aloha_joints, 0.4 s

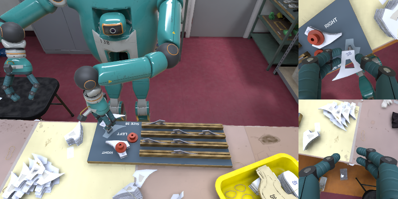R joints 23 66 -10 133 51 -88 123, 434 -321 187, 54 0 -84, 22 -96 14, 33, tips 0 -26 145, 12 25 146, -12 25 147. L joints 75 17 -52 71 62 -102 117, 494 -7 112, -2 2 -100, -54 -84 -1, 27, tips 0 23 146, 12 -21 146, -12 -22 147. Torso joints 481. Base. Camera 913 195 716, -67 -4 -74, -4 100 -1
[1.303, 0.288, -0.903, 1.243, 1.076, -1.772, 2.050, 0.21, 0.000, 0.023, 0.146, 0.012, -0.021, 0.146, -0.012, -0.022, 0.147, 0.409, 1.155, -0.169, 2.314, 0.888, -1.534, 2.145, 0.26, 0.000, -0.026, 0.145, 0.012, 0.025, 0.146, -0.012, 0.025, 0.147, 0.481, 0.000, 0.000, 0.000]

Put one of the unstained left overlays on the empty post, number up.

[1.290, 0.214, -0.915, 1.053, 1.081, -1.716, 1.952, 0.20, 0.000, 0.022, 0.145, 0.012, -0.021, 0.146, -0.012, -0.021, 0.146, 0.408, 1.155, -0.168, 2.314, 0.889, -1.532, 2.145, 0.27, 0.000, -0.026, 0.145, 0.012, 0.025, 0.146, -0.012, 0.025, 0.147, 0.481, 0.000, 0.000, 0.000]
